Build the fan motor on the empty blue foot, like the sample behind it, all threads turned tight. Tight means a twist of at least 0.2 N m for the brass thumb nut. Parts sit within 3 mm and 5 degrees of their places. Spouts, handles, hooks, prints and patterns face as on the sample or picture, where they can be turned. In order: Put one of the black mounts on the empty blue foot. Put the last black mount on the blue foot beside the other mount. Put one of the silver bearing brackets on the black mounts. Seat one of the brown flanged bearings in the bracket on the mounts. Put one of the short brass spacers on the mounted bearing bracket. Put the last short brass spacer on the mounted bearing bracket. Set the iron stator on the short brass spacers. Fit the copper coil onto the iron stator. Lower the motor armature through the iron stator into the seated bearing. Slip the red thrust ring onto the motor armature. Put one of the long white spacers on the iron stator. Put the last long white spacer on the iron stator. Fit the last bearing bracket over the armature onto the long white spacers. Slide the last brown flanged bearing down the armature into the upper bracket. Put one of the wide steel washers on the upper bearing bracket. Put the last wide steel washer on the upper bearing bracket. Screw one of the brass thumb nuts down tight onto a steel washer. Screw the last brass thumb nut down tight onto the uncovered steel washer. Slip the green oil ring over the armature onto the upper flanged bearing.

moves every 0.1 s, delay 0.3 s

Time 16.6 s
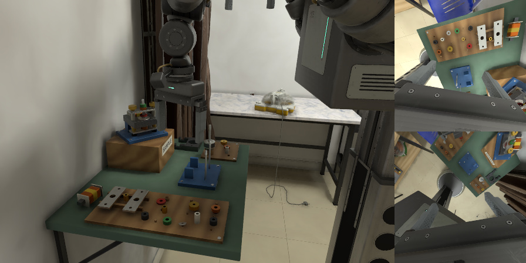C521 R530492441500600500432500574110e545419505 L489563407500600500420500560110e499471351

R501499500500557500500e501499500
R500500500500554500500 L500499501
R498506503500538500500
R495514507500521500500
R489526515500513500500
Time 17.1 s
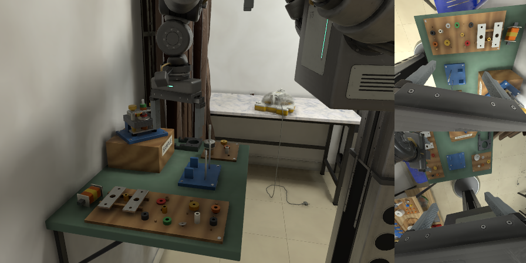C521 R530492441500600500523500597110e546419505 L487563412500600500413500549110e498471356

R485537521500515500500e476519518
R481546526500518500500e472525521
R480549528500520500500e471528522
R480550528500521500500e471531522 L500500500
R480550528500521500500e473532521
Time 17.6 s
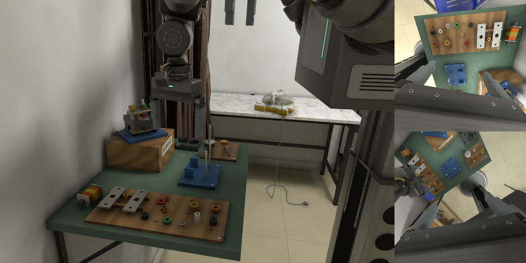C521 R527501446500600500555500583110e538425509 L487563412500600500413500549110e497471356

R480550527500520500500e476534520
R480550528500521500500e478535520
R480550528500521500500e480535519
R480550528500521500500
R480550527500520500500
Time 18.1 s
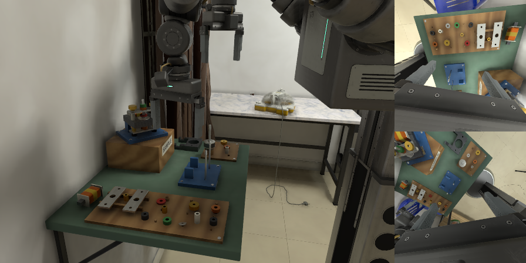C521 R516528461500600500582500557110e524440520 L487563412500600500413500549110e497471356

R481549527500520501500
R482544525501519501500
R485538521501516501500
R489527515500511500500
R494517509500507500500
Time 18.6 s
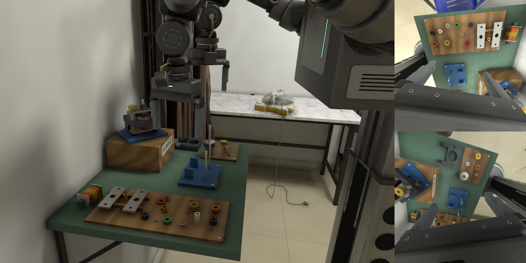C521 R507551473501600500596500527110e515459530 L487563412500600500413500549110e498471356

R497507504
R499503501
R500500500
hold
hold
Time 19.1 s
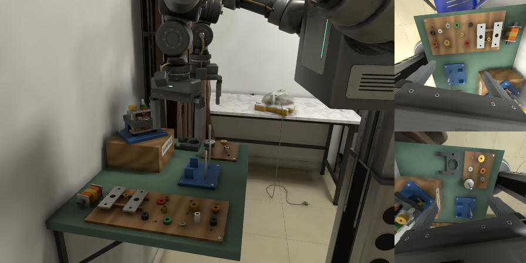C521 R502563480501600500600499509110e512469535 L487563412500600500413500549110e497471356

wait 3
R500503503500501500460
R500509508500502500460 L501501499500500500460
R499519518500504500460 L503505496499500501460
R499526526500506500460e502517521 L507512492497500502460
R499534533500508500500e504521527 L514523484494500503500
R498537535500508501500 L521533477492500504460
